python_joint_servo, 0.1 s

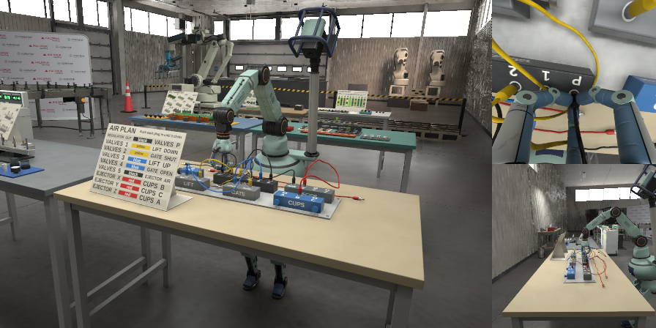R joints 6 25 92 1 53 105, 505 -55 67, 0 -1 -100, -36 -93 1, 9, tips 0 -11 131, 12 6 131, -12 6 131. Torso joints 218. Base. Camera 1885 680 510, -88 -39 -25, -41 91 3
arm.servo_j([0.102, 0.436, 1.611, 0.012, 0.918, 1.826])
arm.gripper.move(0.009)
arm.move_thumb(0.000, -0.011, 0.131)
arm.move_index(0.012, 0.006, 0.131)
arm.move_middle(-0.012, 0.006, 0.131)
torso.move(0.218)
base.move(0.000, 0.000, 0.000)

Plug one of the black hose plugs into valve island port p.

arm.servo_j([0.104, 0.444, 1.618, 0.016, 0.907, 1.822])
arm.gripper.move(0.000)
arm.move_thumb(0.000, -0.006, 0.127)
arm.move_index(0.002, 0.001, 0.123)
arm.move_middle(-0.002, 0.001, 0.123)
